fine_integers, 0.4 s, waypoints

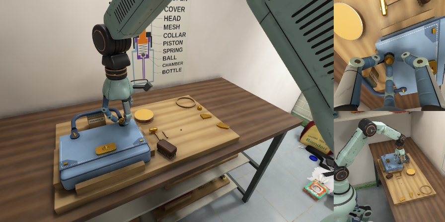R 492 188 113, -1 0 -100, -65 76 1, 27, tips 0 -22 147, 19 10 147, -19 11 146. Base. Camera 12 278 462, 73 -40 -56, -45 -89 4
49166,18835,11316,10875,-29398,-62,2719,0,-2161,14688,1893,1047,14673,-1874,1064,14606,0,0,0

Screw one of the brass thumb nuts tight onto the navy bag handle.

49166,18849,10818,22855,-21541,9,2172,0,-1561,14688,1393,847,14673,-1574,864,14706,1,-5,0
